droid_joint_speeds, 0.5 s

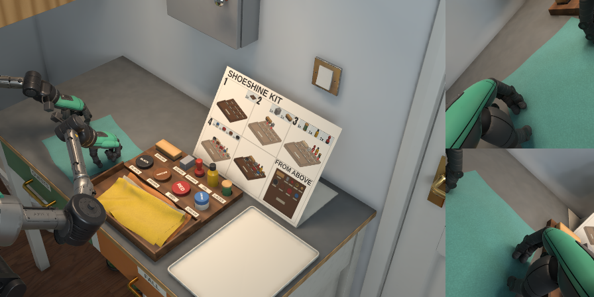R joints 60 11 -71 86 19 -79 64, 541 68 16, 1 1 -100, 100 6 1, 28, tips 14 23 125, 24 66 126, 6 67 125, -10 40 66, -21 39 59. L joints 64 62 -72 98 56 -46 29, 561 264 16, 0 0 -100, -97 25 0, 27, tips 15 -26 124, 24 -69 126, 6 -67 125, -10 -40 66, -21 -39 59. Torso joints 240. Base. Camera -87 -1133 1172, 52 56 -65, 74 -68 1

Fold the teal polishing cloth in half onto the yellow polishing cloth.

[0.00, 0.00, 0.00, 0.00, 0.00, 0.00, 0.00, 0.82, 0.000, -0.008, 0.001, 0.000, -0.021, 0.001, 0.000, -0.016, 0.000, 0.000, 0.000, 0.000, 0.000, 0.000, 0.000, 0.00, 0.00, 0.00, 0.00, 0.00, 0.00, 0.00, 0.85, 0.001, -0.013, 0.000, 0.000, -0.005, 0.001, 0.000, 0.017, -0.001, 0.000, 0.000, 0.000, 0.000, 0.000, 0.000, 0.000, 0.000, 0.000, 0.000]
